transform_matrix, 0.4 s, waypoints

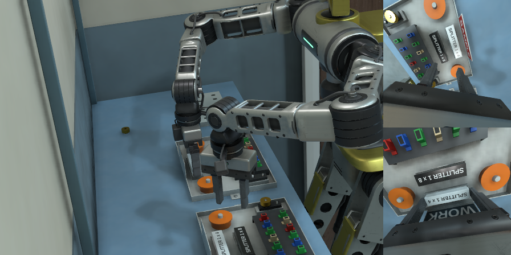R 421 -55 29, 0 0 -100, 1 100 0, 104. L 382 277 112, 0 0 -100, 83 -55 0, 47. Base. Camera 579 1427 897, -10 -88 -46, -98 16 -10
right matrix: -1.000 0.007 -0.003 0.421 0.007 1.000 0.002 -0.055 0.003 0.002 -1.000 0.029; gripper: 0.104
left matrix: 0.554 0.832 -0.002 0.382 0.832 -0.554 -0.002 0.277 -0.003 0.000 -1.000 0.112; gripper: 0.047
base: 0.000 0.000 0.000

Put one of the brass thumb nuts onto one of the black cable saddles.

right matrix: -0.999 0.043 -0.003 0.428 0.043 0.999 0.002 -0.069 0.003 0.002 -1.000 0.083; gripper: 0.064
